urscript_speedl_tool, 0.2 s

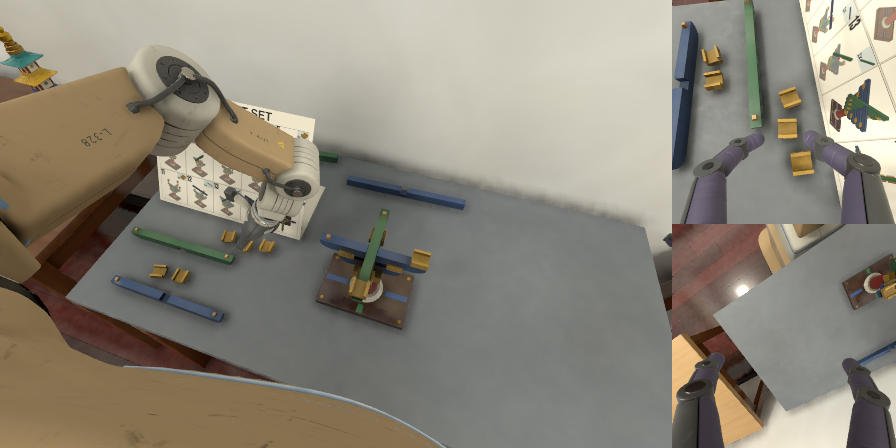R 401 280 123, 0 100 -1, -61 0 79, 126, tips 0 -74 146, 0 74 147. L -209 626 409, -49 85 20, 39 1 92, 42, tips 0 30 146, 0 -29 147. Base. Head 23 54. Camera 702, 0 82 58, 100 0 0

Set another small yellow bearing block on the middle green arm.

speedl(in_tool([0.001, 0.001, -0.001, 0.00, 0.00, 0.00]), a=5) # right
rq_move(0) # right
set_thumb([0.000, 0.000, 0.000]) # right
set_index([0.000, 0.000, 0.000]) # right
speedl(in_tool([0.043, 0.015, 0.059, 0.00, 0.00, 0.00]), a=5) # left
rq_move(169) # left
set_thumb([0.000, 0.000, 0.000]) # left
set_index([0.000, 0.000, 0.000]) # left
set_base([0.000, 0.000, 0.00])
set_head([0.00, 0.00])
